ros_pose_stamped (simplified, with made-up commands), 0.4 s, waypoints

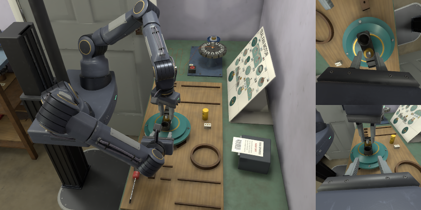R 454 -238 134, 1 91 -42, 100 -1 0, 52. L 455 -108 118, 0 0 -100, -92 40 0, 36. Base. Camera 605 -986 958, -15 74 -66, 99 15 -6
right_pose: {position: {x: 0.4535, y: -0.2379, z: 0.1335}, orientation: {x: -0.598, y: -0.593, z: -0.384, w: 0.379}}
right_gripper: {position: 0.0523}
left_pose: {position: {x: 0.4551, y: -0.1081, z: 0.1185}, orientation: {x: -0.549, y: 0.836, z: -0.001, w: 0.001}}
left_gripper: {position: 0.0357}
base: {forward: 0.0000, left: 0.0000, turn_left: 0.000}

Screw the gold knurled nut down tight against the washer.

right_pose: {position: {x: 0.4536, y: -0.2379, z: 0.1335}, orientation: {x: -0.598, y: -0.593, z: -0.384, w: 0.379}}
left_pose: {position: {x: 0.4548, y: -0.1083, z: 0.1225}, orientation: {x: -0.871, y: 0.490, z: 0.000, w: 0.001}}
base: {forward: 0.0000, left: -0.0002, turn_left: 0.000}
